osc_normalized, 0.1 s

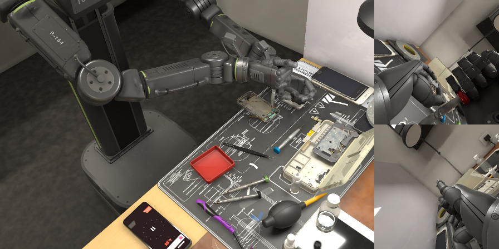R 568 211 165, 40 91 6, 91 -40 3, 0, tips 46 84 65, 19 39 48, 4 38 45, -11 35 39, -24 36 53. L 606 166 86, 58 -82 0, -82 -58 0, 11, tips 15 -22 90, 14 -57 92, 5 -36 62, -8 -34 56, -18 -33 50. Base. Camera 937 -415 763, -53 39 -75, 69 72 -11

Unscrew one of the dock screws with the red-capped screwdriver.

[0.001, -0.001, -0.004, 0.000, 0.000, 0.000, 1.00, 0.000, 0.000, 0.000, 0.000, 0.000, 0.000, 0.000, 0.000, 0.000, 0.000, 0.000, 0.000, 0.000, 0.000, 0.000, 0.000, 0.000, 0.000, 0.000, 0.000, 0.000, 0.72, 0.000, 0.000, 0.000, 0.000, 0.000, 0.000, 0.000, 0.000, 0.000, 0.000, 0.000, 0.000, 0.000, 0.000, 0.000, 0.000, 0.000, 0.000]
